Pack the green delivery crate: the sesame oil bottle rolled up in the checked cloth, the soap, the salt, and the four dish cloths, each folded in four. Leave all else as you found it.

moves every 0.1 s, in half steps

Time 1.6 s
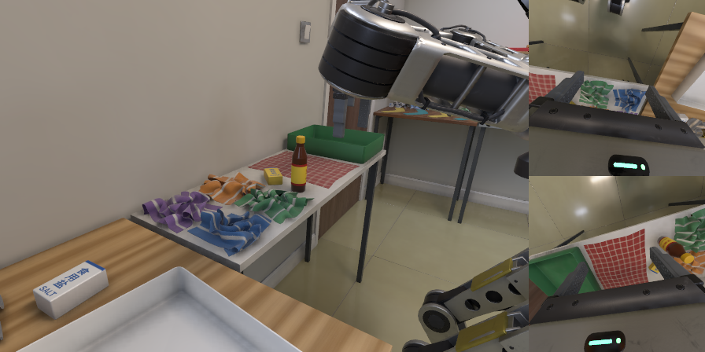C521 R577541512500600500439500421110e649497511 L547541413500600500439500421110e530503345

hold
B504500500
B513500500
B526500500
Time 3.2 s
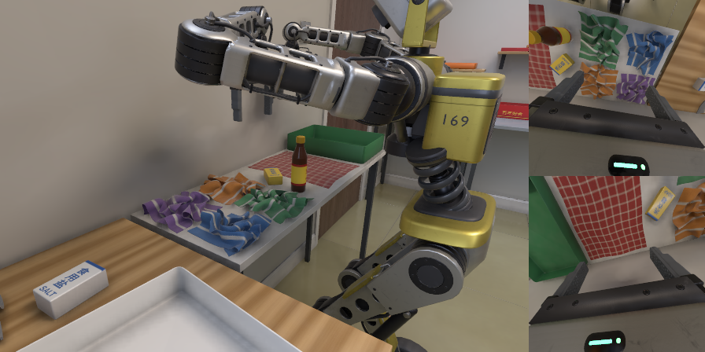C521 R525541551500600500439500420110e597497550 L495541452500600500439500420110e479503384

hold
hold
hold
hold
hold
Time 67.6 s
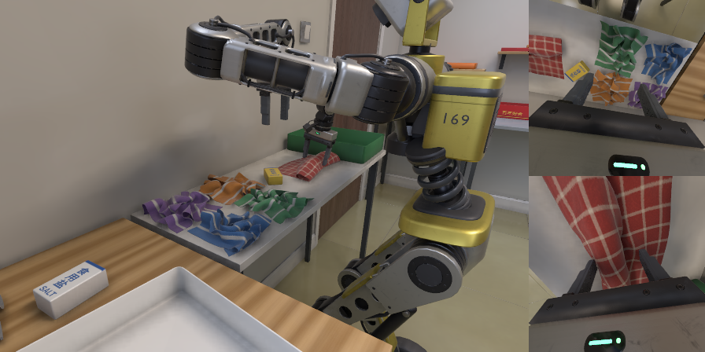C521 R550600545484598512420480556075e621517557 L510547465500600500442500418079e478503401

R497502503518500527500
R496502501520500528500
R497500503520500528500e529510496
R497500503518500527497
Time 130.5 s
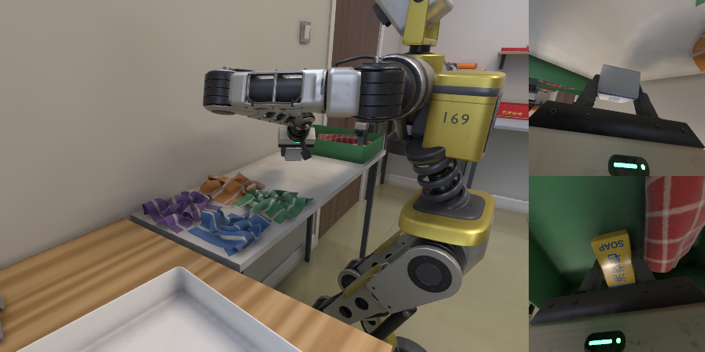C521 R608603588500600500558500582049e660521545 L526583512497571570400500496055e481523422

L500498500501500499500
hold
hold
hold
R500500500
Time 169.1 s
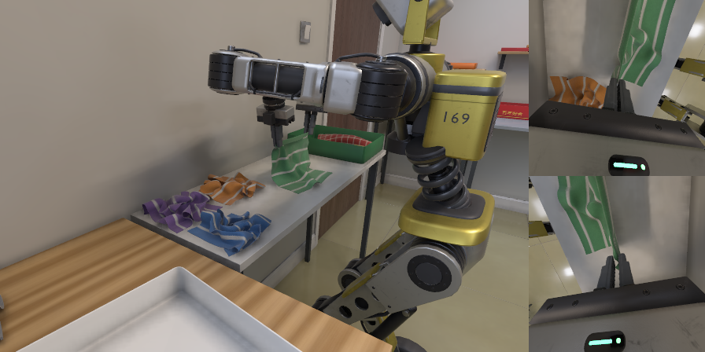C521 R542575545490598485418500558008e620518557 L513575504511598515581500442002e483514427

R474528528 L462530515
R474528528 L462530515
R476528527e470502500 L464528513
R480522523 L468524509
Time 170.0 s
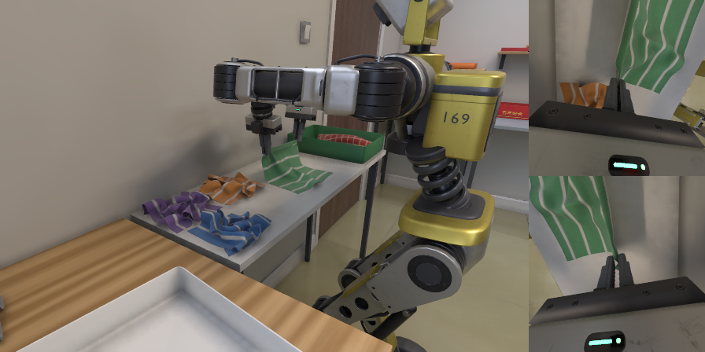C521 R534582551489598485418500558008e611520557 L504582509511598516581500442002e485519431

R498506510 L489508499
R492512512 L484514503
R485520516 L478520509
R481524517 L475522514
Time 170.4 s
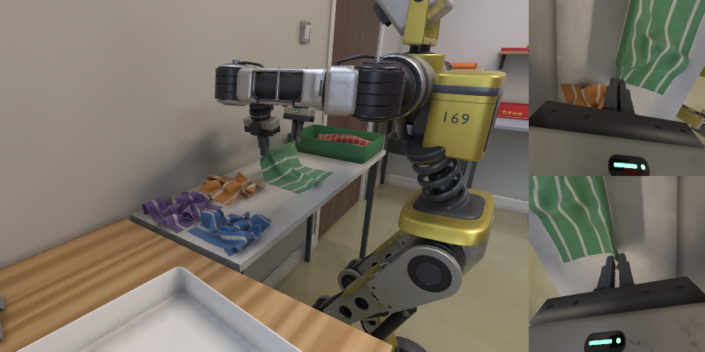C521 R532585553490598485418500558008e609521557 L502585511511598515582500442002e486520432

R478526517 L475526517
R476526518 L475526517
R476526518 L475526514
R478526517 L475526514
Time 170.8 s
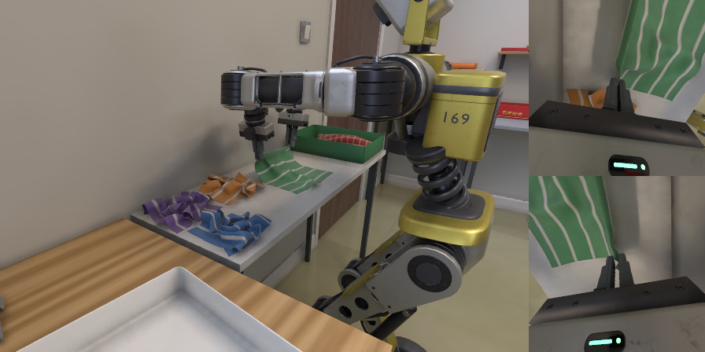C521 R527590556490598485418500558008e603524556 L498590515511598515582500442002e489524436

R478526517 L475528514
R479526519 L475528514
R478528517 L475528514
R481526517 L477528513
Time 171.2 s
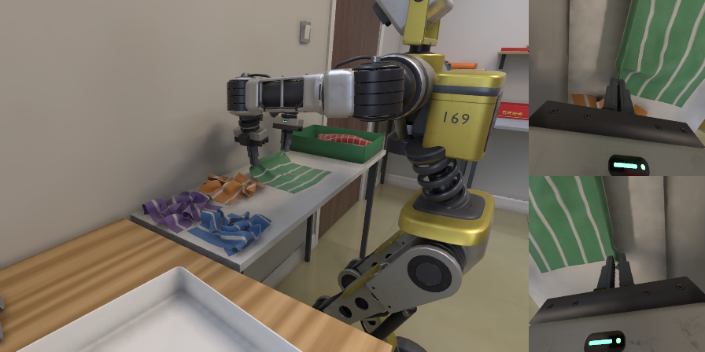C521 R523595559490598485419500558008e597527554 L494595518511598515582500442002e492528440

R484522515 L480522510
R488516511 L485516508
R495508507 L490508504
R500504503
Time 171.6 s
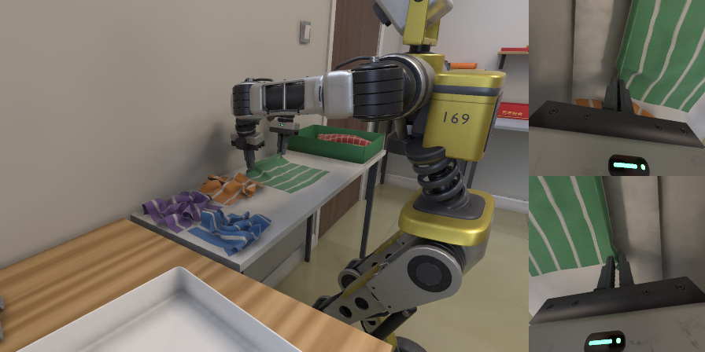C521 R519599561490598486418500558008e593529553 L491599520510598515582500442002e494530442

hold
hold
hold
R503492500 L499492496
R507480496 L503482495
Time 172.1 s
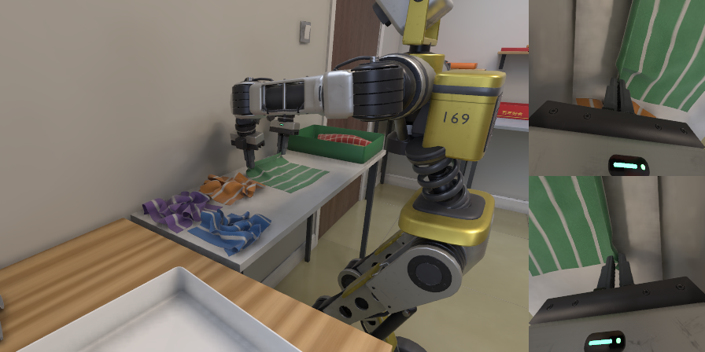C521 R520598561490598486419500558008e594529553 L491598520510598515582500442002e494530442

R515470492 L509472489499502501500
R519466488501502499500 L514466485
R522466483 L518468481500502500500
R527470479500502500500 L521472479500502500500
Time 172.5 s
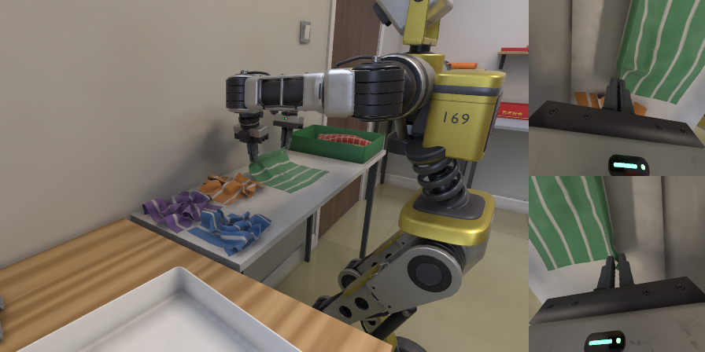C521 R523591558490599487419500559008e599525555 L494591517510598515581501441002e491526439

R534474475500504500500 L527476476
R539478471 L531476472499502499500
R541482468500502500500 L534482469499502499500e483480475
R541488468500502500500e541486507 L536488468500502500500e486480481
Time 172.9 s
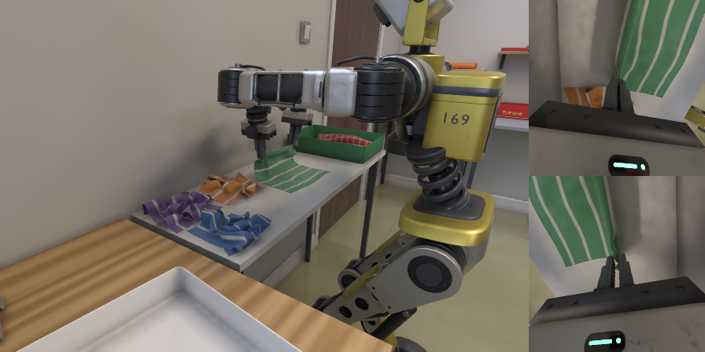C521 R531587551489599487420499560008e608523557 L501587512511598515580500440002e487522433

R543496467499504499500 L536496468499502501500
R541502468 L536502468499502501500
R541510468 L536510468499502499500
R541514468500502500500 L536514468499502499500
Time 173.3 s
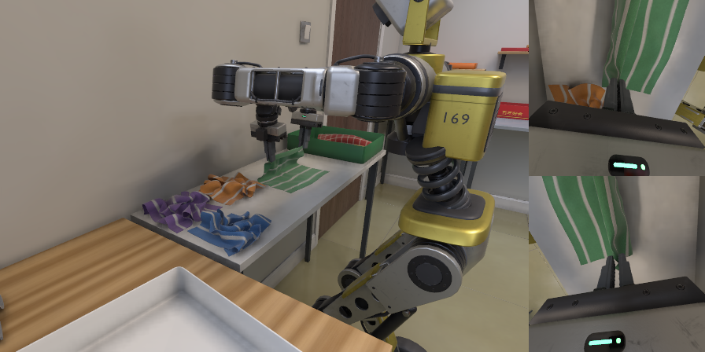C521 R540588545489598487421500562008e616521557 L509588505511598514579500438002e485520429

R540518470 L534518469
R539518471 L534520472500502500500
R536522474499502499500 L531522475
R534526475 L528526475499502501500
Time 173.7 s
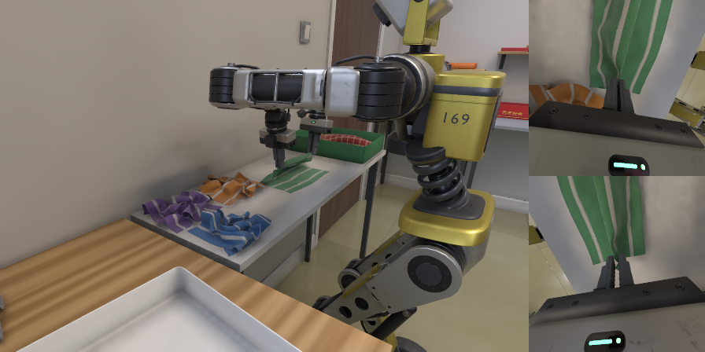C521 R547592539489598487422500563008e623523557 L516592500511598514578501437002e483521427

R531530478 L525530477
R528530480 L524532479
R524530484501502499500 L521530481
R519528486 L516528485
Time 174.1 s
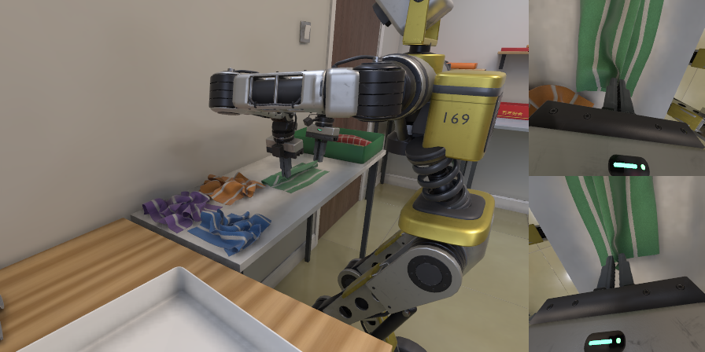C521 R552598535489599487423500563008e627525557 L521598496511598514578500437002e483524427

R516528488500500500500 L513526488
R513526491 L510526491
R510520494 L507520493
R506514498 L503514495
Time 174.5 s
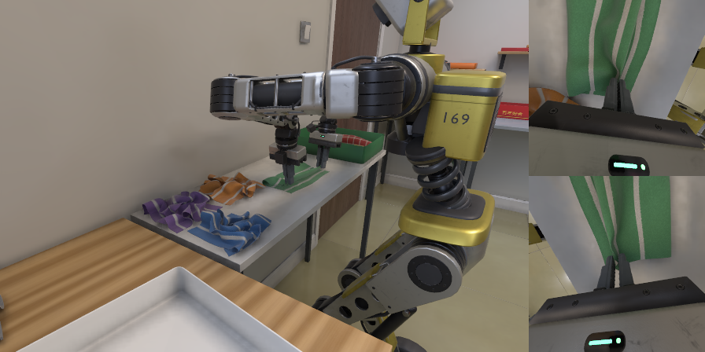C521 R555603533489598487423500563008e628527556 L523603494511598514578500437002e484527427

R503508500 L502508496
hold
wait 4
R504502499 L499500499
R506502498 L500500497500502500500
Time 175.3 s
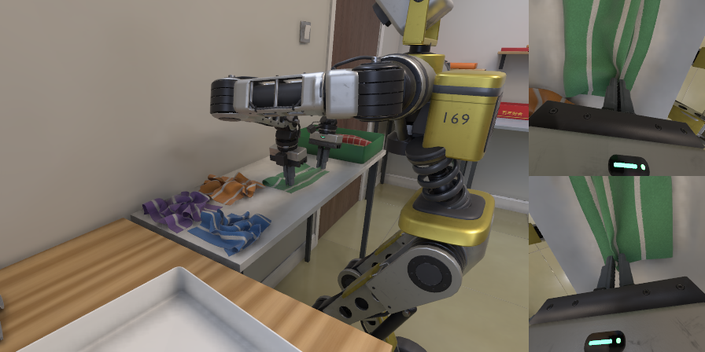C521 R555603533489598487423500563008e628527556 L524604494511598514578500437002e484527427

R510502496 L502500493
R510502496500500497506 L503500492500500500510
R510502496 L503500492499500501505
R507500493500500500510 L504500496
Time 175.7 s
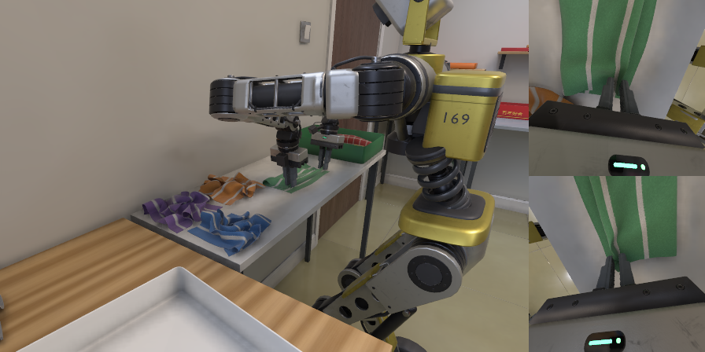C521 R557604532490599487423500563010e629527556 L524604492511598514577500436010e483527426

R507500493500500500503 L506500495499500499503
R507500496 L506500495499500499516
R507500496500500500507 L506500495500500500500
R507500496500500500514 L506500495500500500507
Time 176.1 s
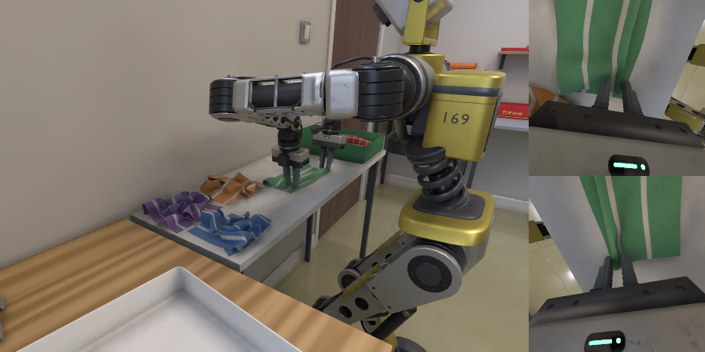C521 R558604531490599487423500563016e630527556 L525604491511599513577500436021e483527426

R507500496 L506500495
R507500496 L506500495500500500500
R509500495 L509498492
R512500492 L509498489
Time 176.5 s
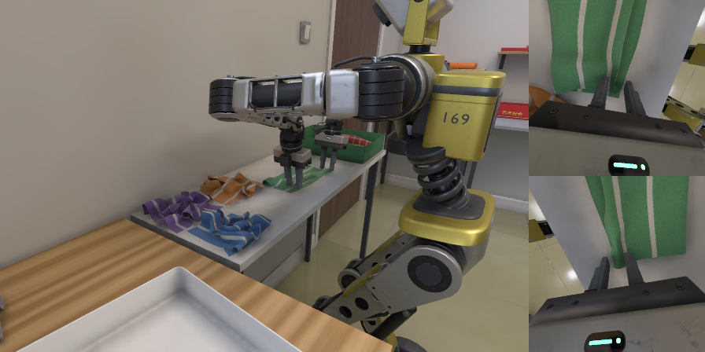C521 R560604530490599487423500563027e632527556 L527604490511598513577500436028e483527425

R515498490 L511498488
R515496490500500500503 L513496488500500500503
R516494491 L513494488
R515490492 L511492488
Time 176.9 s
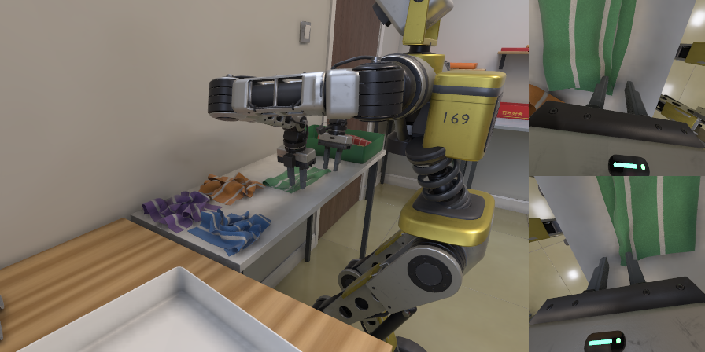C521 R563603528490599487423500563030e635526555 L530603487511598513577500436031e483527425

R513482497 L508482488
R511472498 L505472488
R510464499 L501464489e492470488
R507462499 L497462487
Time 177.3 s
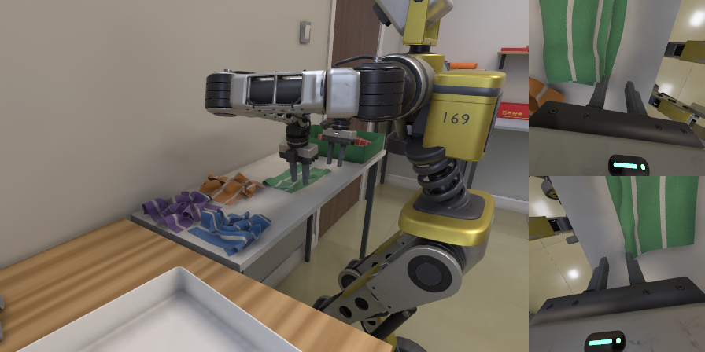C521 R566597527490599487423500563030e639524554 L531597485511598513577500436031e482523423

R500464500500496500500 L492462485
R497470500500492500500 L485466484
R490472498501486499500 L477466483
R486472496501480499500 L470464478500498500500
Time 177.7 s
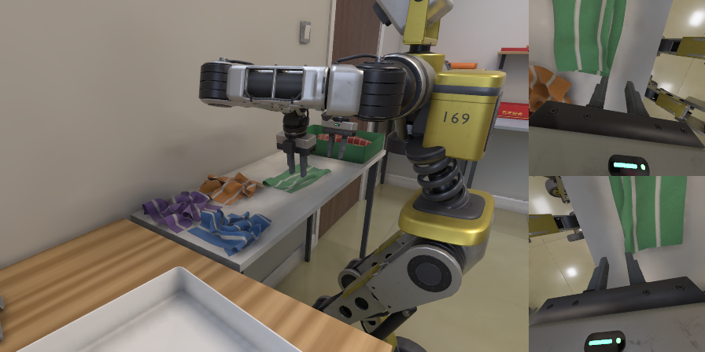C521 R566590527490599487419500559030e639523554 L528590481511598513577500436031e480518418

R479472497501474499500e471484510 L463464477
R476472497503468497500 L458466473
R475474496504466499500 L453466472
R472476496504464499500 L452468470500498500500
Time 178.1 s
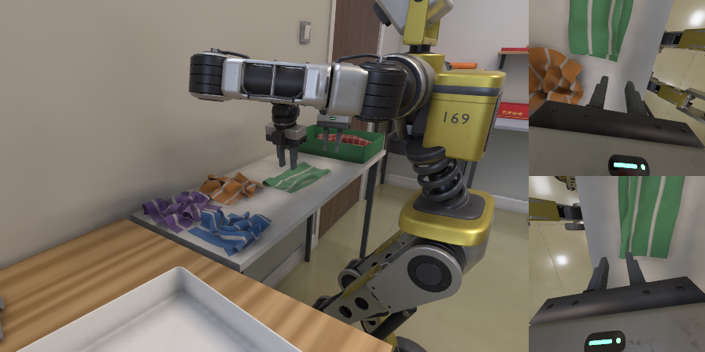C521 R561585526494599487408500540030e632520556 L519582476511598514578500437031e477514407

R471478494504462499500 L452472473
R469482493503462497500 L452478473
R469484493504466499500 L453484475499498499500
R471484491503468500500 L455490476
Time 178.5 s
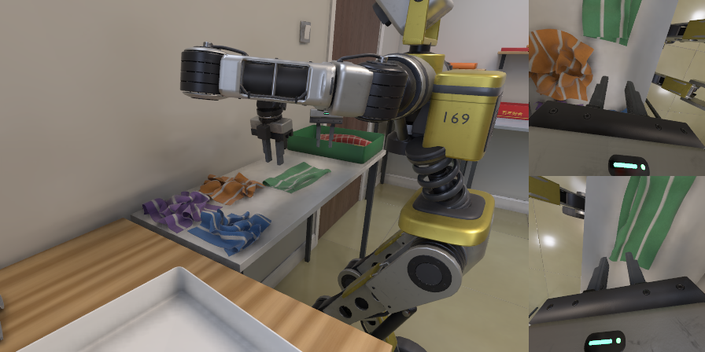C521 R554580525499599489401500513030e622518557 L509577470511598514579500438031e476512396

R471486488503470500500 L457496479500498500500
R471490488503472500500 L459500481
R470492487503472500500 L461500481500498500500
R468490485504472502500 L461500481
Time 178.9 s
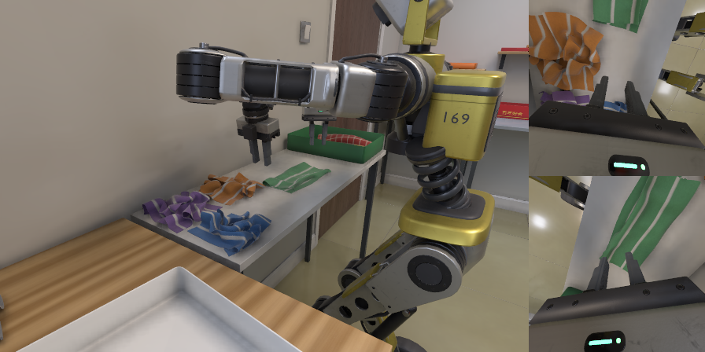C521 R548578523501600491400500491030e613518557 L500576466511598514579500439031e476513388

R467490481504472502500 L461502484501498499500
R464492481504472502500 L461502484e503500470
R463492479504472502500 L461502484501498499500e504498475
R462492478504472502500 L460502485503498500500e504500475
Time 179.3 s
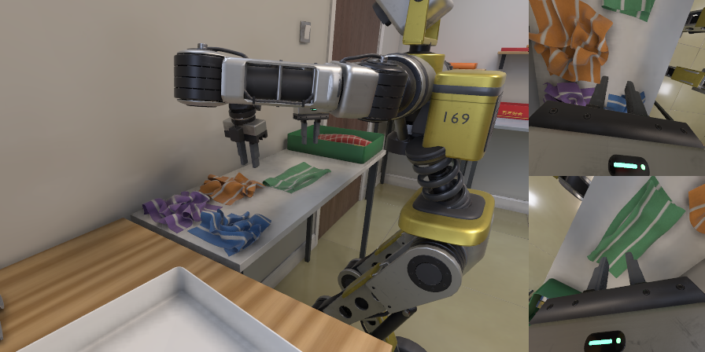C521 R540576518501600495404500471030e603516556 L491577462512598515580500440031e477513382

R462494475504470502500 L461504486503498497500
R460494474504470502500 L461506486503498497500
R459496475505470503500e450492483 L461506486503498497500
R459496475505472503500e450488480 L462506488504500499500
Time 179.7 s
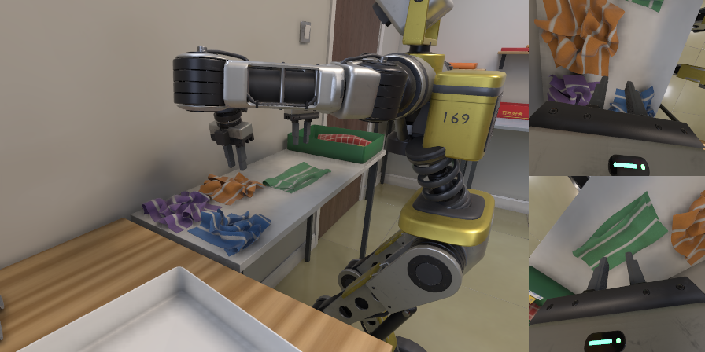C521 R532575513501600498413500450030e592515553 L483578459513597518581500441031e478515378

R466498477504478502500 L469506490
R476500482501484501500 L478506493501498499500
R486500491501490501500
hold
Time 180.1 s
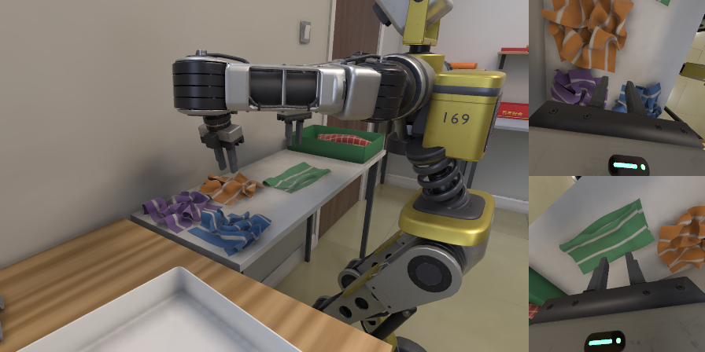C521 R526574509500600500421500439030e586514550 L478579458514597520581500442031e478516376

L500500500
hold
R500502500
R495510491500498500500
R487522482500492500500
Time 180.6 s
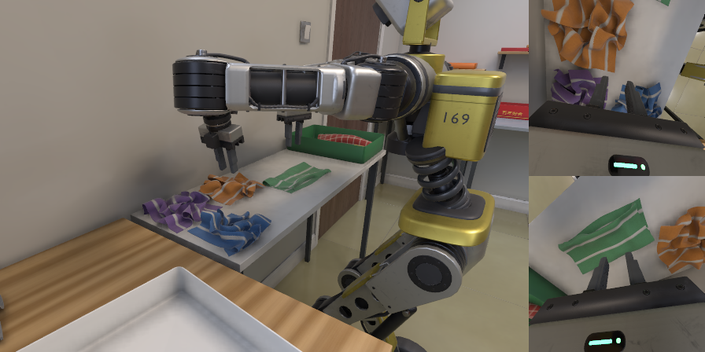C521 R526575509500600501421500439030e585515550 L478579458514597520581500442031e478516376

R479536470500488500500
R475546463497484500500
R475548463499484501500
R476546467500486500503
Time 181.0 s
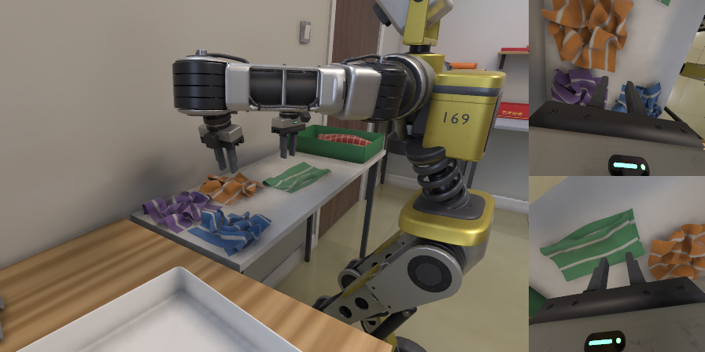C521 R522583503500600500427500432030e578520546 L478579458514597520581500442031e478516376

R480544472500488500500
R483544475499488501500
R486542481499490501500
R488540487500492500500
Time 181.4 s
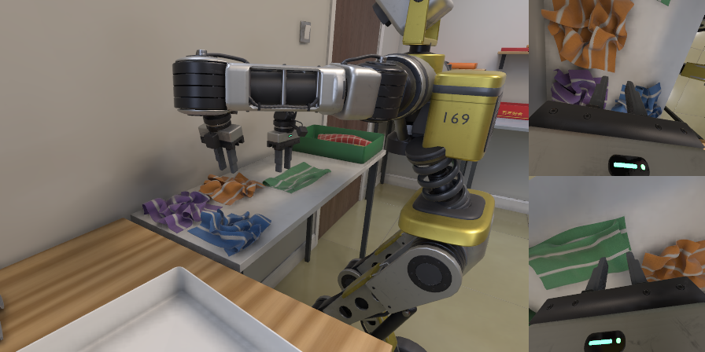C521 R517594496500600499434500425033e572525541 L478579458514597520581500442031e478516376

R491538490500494500500
R494536490500494500500
R496534493500494500500
R496532493
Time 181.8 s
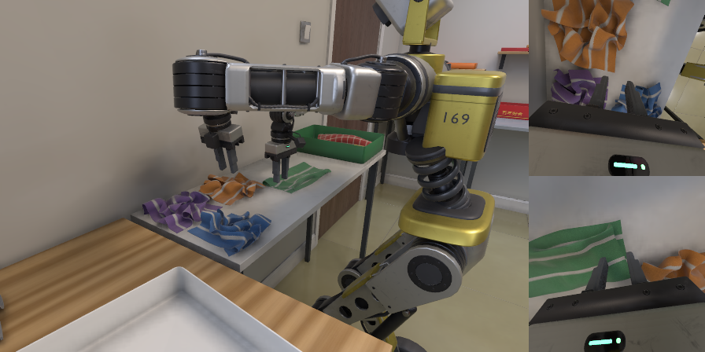C521 R516601494500600500438500422033e570529539 L478579458514597520581500442031e478516376

R497526497
R499518499501498501500
R500508500
hold
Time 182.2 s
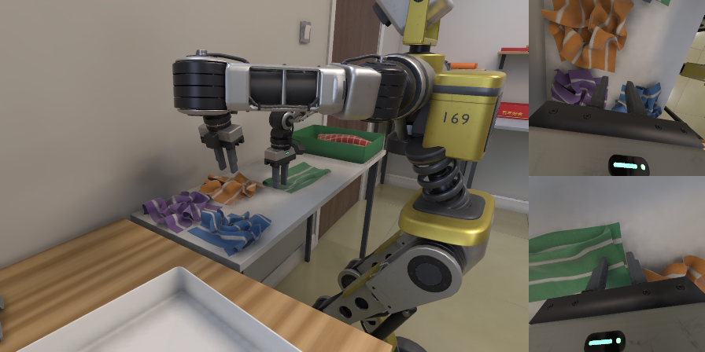C521 R515606494500600500439500421033e569531538 L478579458514597520581500442031e478516376

R500500500
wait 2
R500504500
R500506500
R500508500
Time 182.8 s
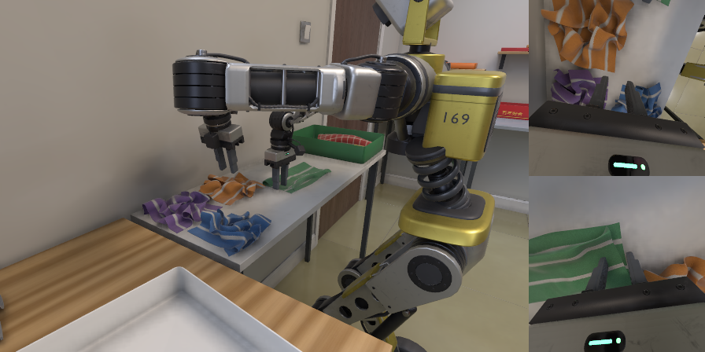C521 R515606494500600500439500421033e569532538 L478579458514597520581500442031e478516376

R500508500
hold
R500506500499500499494
R501506501
R503506503499500501492
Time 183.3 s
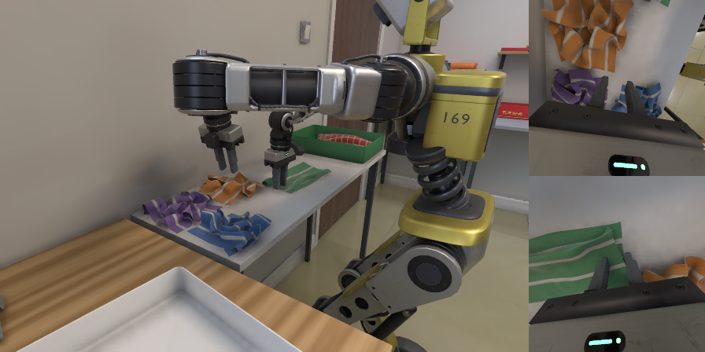C521 R515606494501600500439500421028e569532538 L478579458514597520581500442031e478516376

R504504504
R505504506500500500492
R505504506
R504506507500500500495
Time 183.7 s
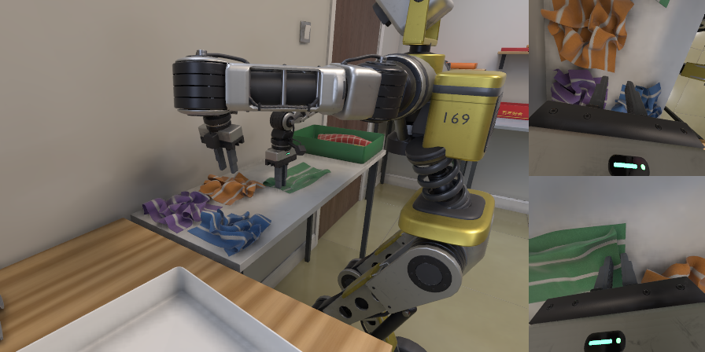C521 R516606495500600500439500421015e570532539 L478579457514597520581500442031e478516376

R504506507
R507506507500502500494
R507506507500502500494
R505510509
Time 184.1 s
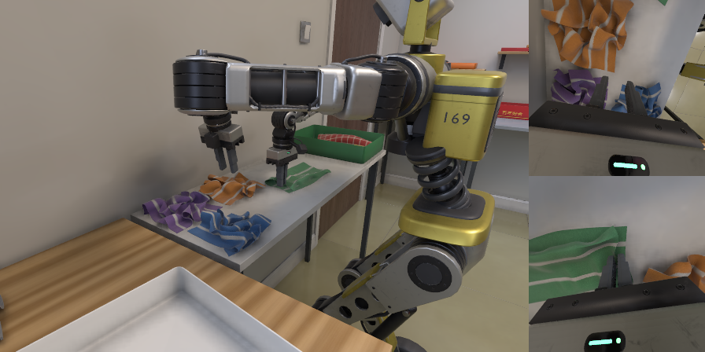C521 R517606495499600500439499421005e571531540 L478579457514597520581500442031e478516376

R505508509
R502506506499500499495
hold
R503504503
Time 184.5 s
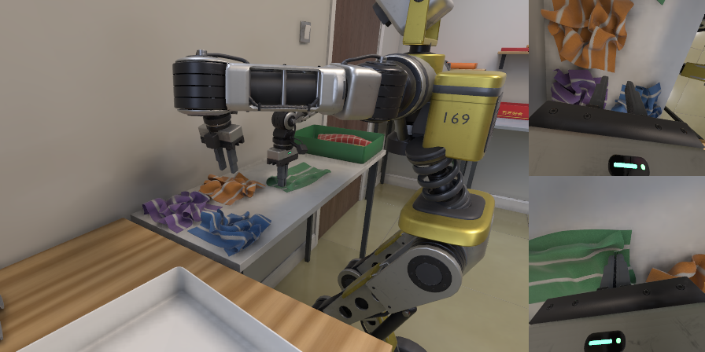C521 R517606496500600499439499421002e572532540 L478579457514597520581500442031e478516376

hold
hold
hold
R500500500501500499510
R500500500501500499509
